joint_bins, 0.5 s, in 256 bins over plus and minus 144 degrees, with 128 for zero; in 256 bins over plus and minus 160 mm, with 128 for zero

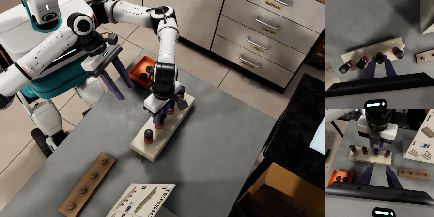R joints 123 9 -76 95 -89 94 71, 440 65 206, 54 18 -82, 32 -95 0, 46. L joints 113 17 -92 59 -74 105 -126, 550 130 106, 0 0 -100, 19 -98 0, 28. Torso joints 200. Base. Camera 957 -275 1135, -36 36 -86, 63 77 6

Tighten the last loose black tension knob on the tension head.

128 128 128 128 128 128 128 91 127 128 130 128 127 129 105 86 128 128 128 128
